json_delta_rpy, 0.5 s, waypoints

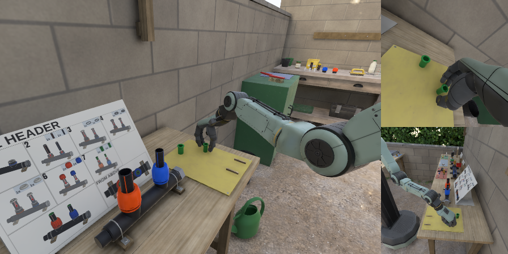R 755 -225 33, 0 0 -100, 99 -16 0, 39, tips 20 27 148, 31 85 150, 8 85 150, -13 48 80. Base. Camera 287 359 475, 63 -65 -43, -71 -70 2

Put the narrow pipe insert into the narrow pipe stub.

{"arm": {"position": {"x": 0.4, "y": 0.2, "z": 0.2}, "grip": 0.26, "thumb": {"thumb_x": 0.2, "thumb_y": 6.2, "thumb_z": 0.2}, "index": {"index_x": -0.3, "index_y": -4.7, "index_z": -0.2}, "middle": {"middle_x": 0.0, "middle_y": -5.4, "middle_z": -0.2}, "ring": {"ring_x": 0.0, "ring_y": 0.0, "ring_z": -1.0}}, "base": {"forward": -0.1, "left": 0.0, "turn_left": 0.0}}
